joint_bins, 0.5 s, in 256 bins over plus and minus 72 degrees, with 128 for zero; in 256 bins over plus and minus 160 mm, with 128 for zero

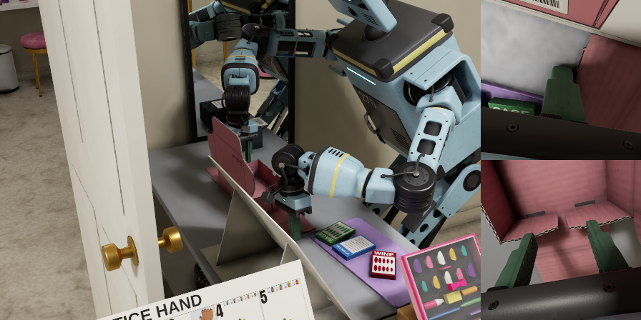R joints 130 16 -111 85 100 -72 -32, 548 -56 73, 2 0 -100, 99 15 2, 55. L joints 87 46 -61 100 61 -105 53, 514 307 14, -2 18 -98, 13 -97 -18, 0. Torso joints 352. Base. Camera 1031 1489 875, -27 -85 -44, -95 32 -3

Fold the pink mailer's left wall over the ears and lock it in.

128 128 128 128 128 128 128 132 132 126 130 129 131 122 131 0 128 128 128 128
